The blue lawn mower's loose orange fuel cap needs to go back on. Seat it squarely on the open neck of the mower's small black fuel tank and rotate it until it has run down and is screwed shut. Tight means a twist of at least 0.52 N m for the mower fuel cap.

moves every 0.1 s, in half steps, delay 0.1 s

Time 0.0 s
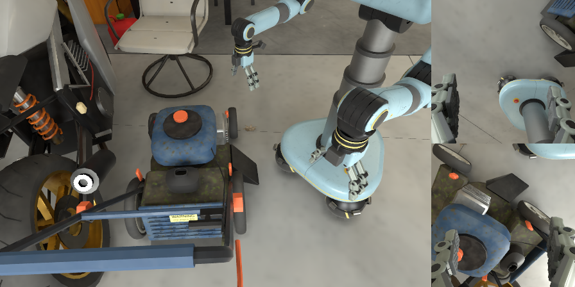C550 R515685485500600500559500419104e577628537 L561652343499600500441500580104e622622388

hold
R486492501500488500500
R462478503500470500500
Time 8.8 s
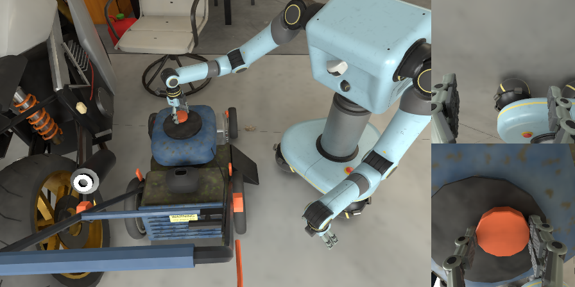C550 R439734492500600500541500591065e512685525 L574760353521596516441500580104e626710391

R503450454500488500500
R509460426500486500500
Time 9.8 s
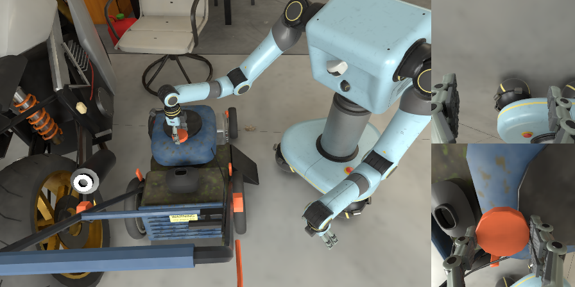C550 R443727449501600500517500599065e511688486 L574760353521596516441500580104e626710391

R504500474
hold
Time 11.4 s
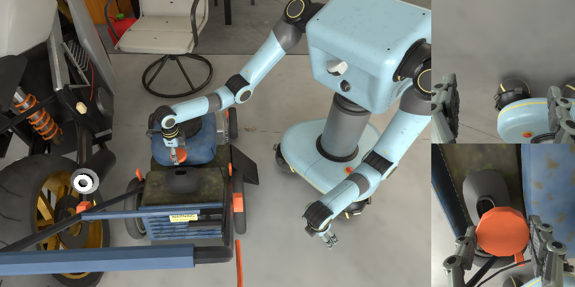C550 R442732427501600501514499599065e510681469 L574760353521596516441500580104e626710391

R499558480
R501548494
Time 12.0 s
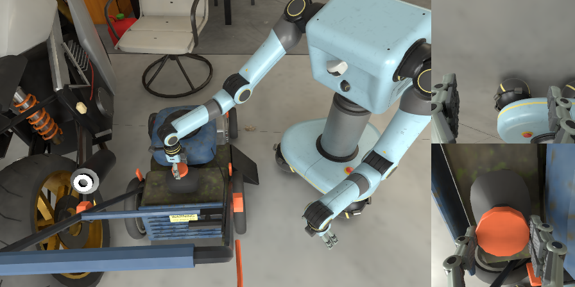C550 R442746421500600500514500599065e508675463 L574760353521596516440500580104e626710391

R500502500
hold
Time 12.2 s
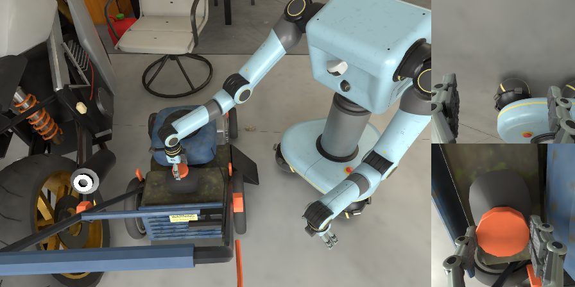C550 R442747421500600500514500599065e508675463 L574760353521596516441500580104e626710391

hold
R500500500500522500500
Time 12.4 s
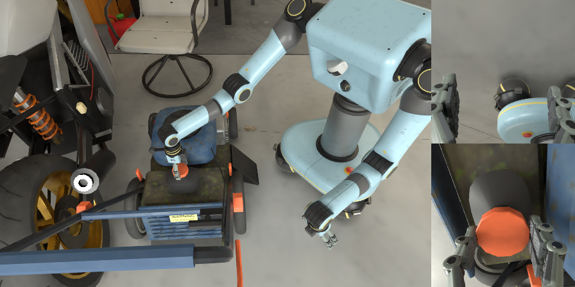C550 R442747421500600500514500599065e508675463 L574760353521596516441500580104e626710391

R500500500500550500500
R500500500500582500500
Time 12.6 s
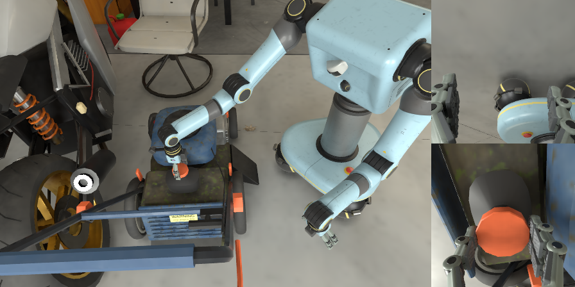C550 R442747421500600500519500598065e508675463 L574760353521596516441500580104e626710391

R500502500500604500500
R500502500500616500500
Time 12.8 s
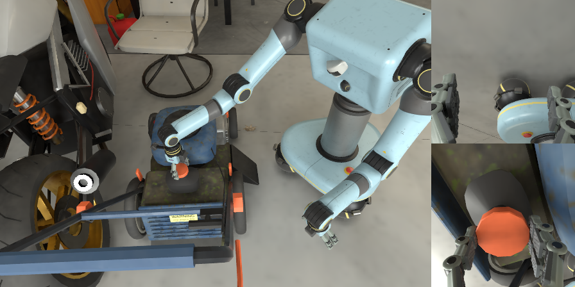C550 R442747421500600500543500590065e508675463 L574760353521596516440500580104e626710391

R500502500500618502500
R500502500500618502500
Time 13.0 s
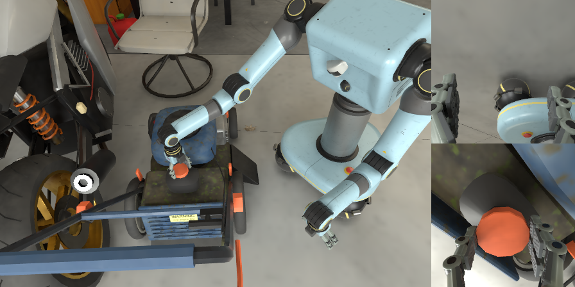C550 R442747421500600500575500566065e508675463 L574760353521596516440500580104e626710391

R500502500500618500500
R500502500500620500500
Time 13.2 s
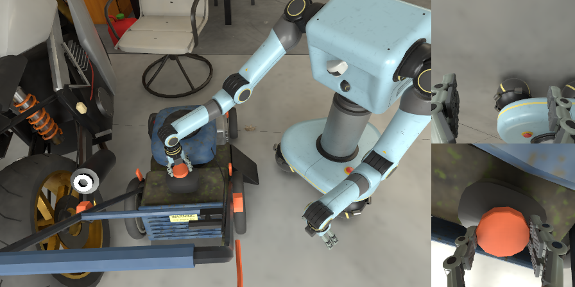C550 R442747421500600500595500531065e508675463 L574760353521596516440500580104e626710391

R500502500502620501500
R500502500502620501500
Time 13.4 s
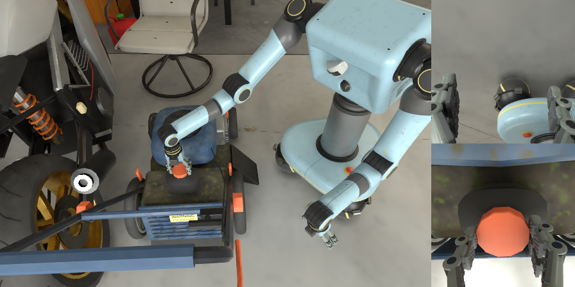C550 R442747421500600500598500480065e508675463 L574760353521596516441500580104e626710391

R500502500502618501500
R500502500502616501500
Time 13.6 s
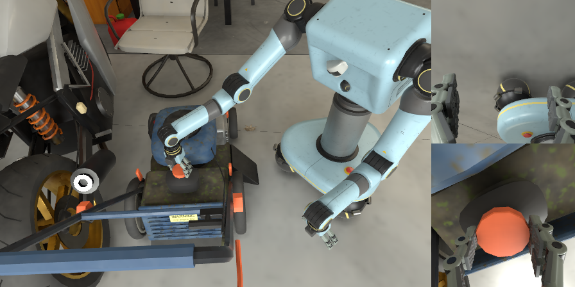C550 R442747421500600500582499443065e508675463 L574760353521596516441500580104e626710391

R500502500502614501500
R500502500502606501500
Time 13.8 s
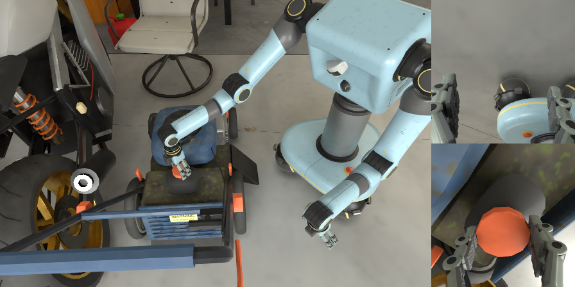C550 R442747421500600499561499421065e508675463 L574760353521596516441500580104e626710391

R500500500502594501500
R500500500502574501500
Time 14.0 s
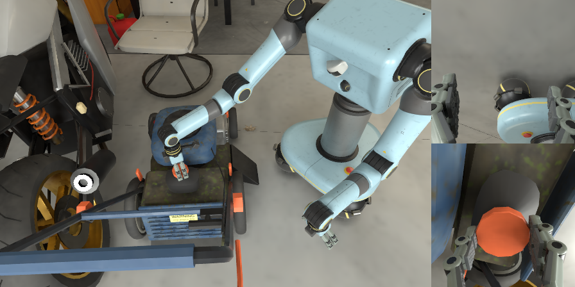C550 R442747421500600499528499404065e508675463 L574760353521596516441500580104e626710391

R500500500502556500500
R500500500502534500500
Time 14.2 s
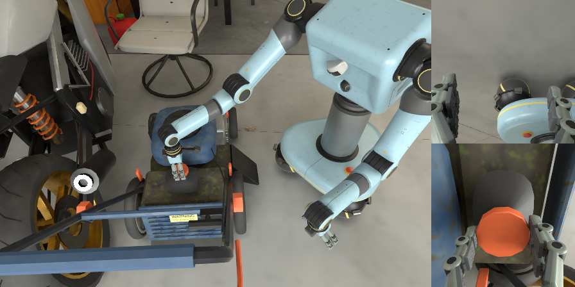C550 R442747421500600499499499400065e508676464 L574760353521596516440500580104e626710391

hold
hold
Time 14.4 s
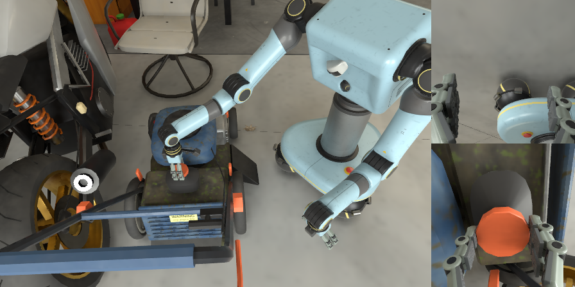C550 R442747421500600499492499400065e508676464 L574760353521596516440500580104e626710391

R500500500502508500500
hold
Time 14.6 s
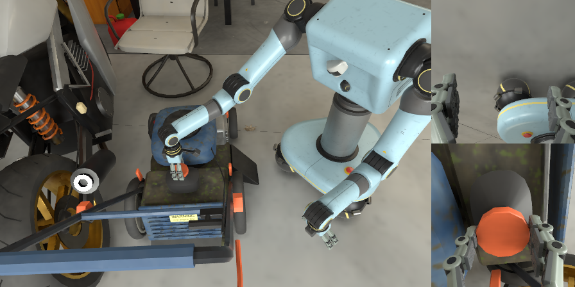C550 R442747421500600499491499400065e508676464 L574760353521596516440500580104e626710391

hold
R500500500500500500500
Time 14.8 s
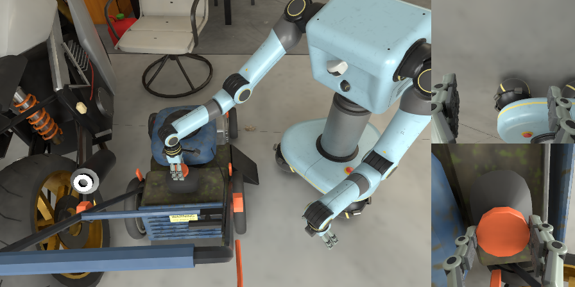C550 R442747421500600499491499400065e508676464 L574760353521596516441500580104e626710391

hold
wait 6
R500500500500500500524
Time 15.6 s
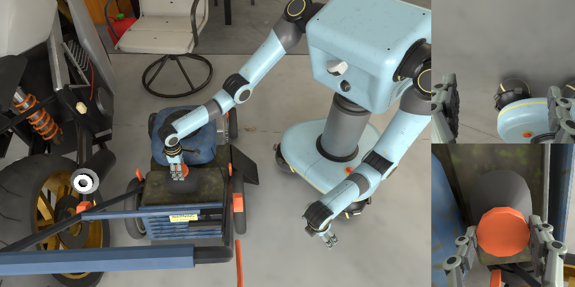C550 R442747421500600499490499400065e508676464 L574760353521596516441500580104e626710391

hold
hold
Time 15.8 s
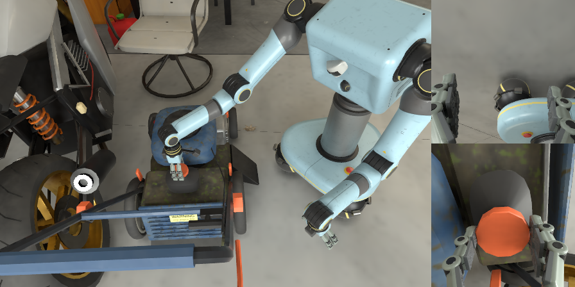C550 R442748421500600499490499400076e508676464 L574760353521596516441500580104e626710391

hold
hold
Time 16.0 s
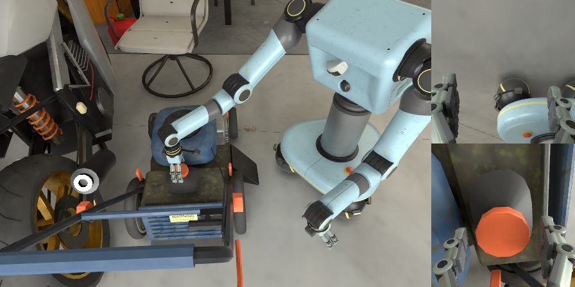C550 R442748421500600499490499400089e508676464 L574760353521596516440500580104e626710391

hold
R500492500500502500500
R500474500502506500500
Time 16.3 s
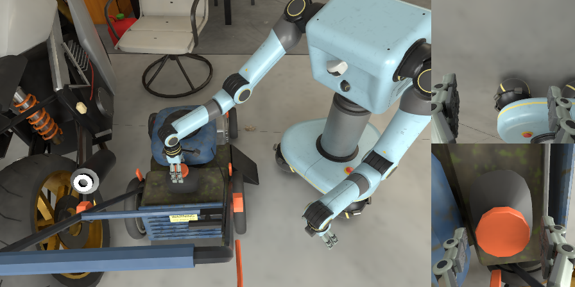C550 R442748421500600499490499400089e508676464 L574760353521596516441500580104e626710391

R502452500
R507426502
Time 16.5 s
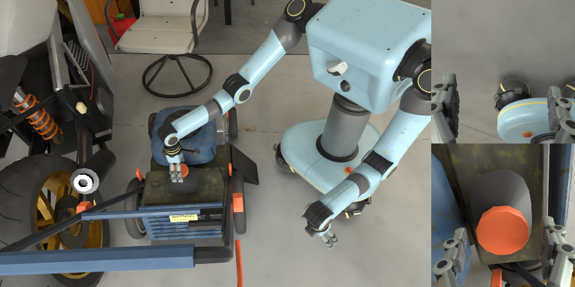C550 R442746421500600499489499401089e509676464 L574760353521596516441500580104e626710391

R512412507
R522406515
